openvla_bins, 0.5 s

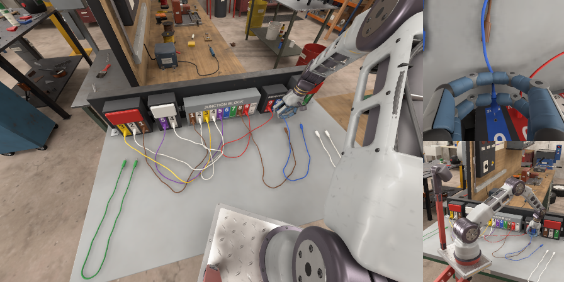R 380 -138 778, -18 58 79, -97 4 -25, 0, tips 18 -6 129, 18 4 130, -18 11 129, -18 -10 129. Base. Head 16 55. Camera 594, 0 -57 -82

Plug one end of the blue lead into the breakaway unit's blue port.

126 119 134 128 128 128 0 128 128 128 128 128 128 128 128 128 128 128 128 128 128 128 128 128
